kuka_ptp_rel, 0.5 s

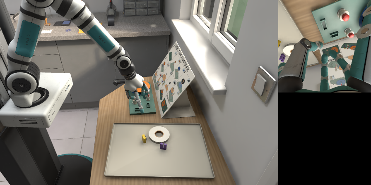R joints -20 20 126 3 16 -9, 528 177 128, 30 12 -95, 84 43 32, 25, tips 0 -21 146, 113 -36 130, 12 17 146, -12 17 146, -112 -36 129. Torso joints 650. Base. Camera 590 -693 820, -6 79 -60, 100 6 -2

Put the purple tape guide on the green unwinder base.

PTP_REL {A1 8.90, A2 0.83, A3 -0.25, A4 11.31, A5 -3.03, A6 -33.52}
GRIP(25.4)
